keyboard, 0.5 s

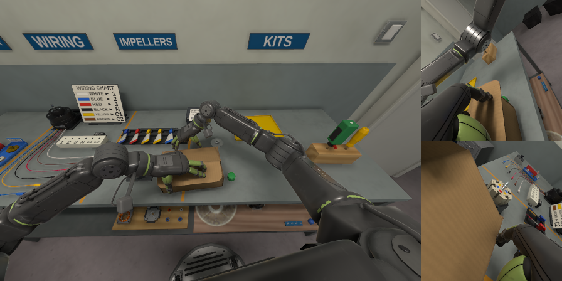R -102 494 423, 1 100 1, -99 1 -11, 96, tips 13 -10 123, 17 103 124, 6 104 125, -10 41 66, -21 39 60. L -80 424 231, 22 96 14, -93 25 -28, 96, tips 32 13 122, 24 -105 125, 7 -111 123, -10 -40 66, -22 -39 59. Base. Head -12 46. Camera 568, 0 72 69, 100 0 0

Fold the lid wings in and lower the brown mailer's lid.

R> d1 f1 w1 thumb 2 0 -1 index 5 -1 0 L> a7 f3 w12 e3 j19 x13 thumb 3 -9 2 index 0 4 2 middle 0 6 0 ring 0 0 -3 little 1 0 -2
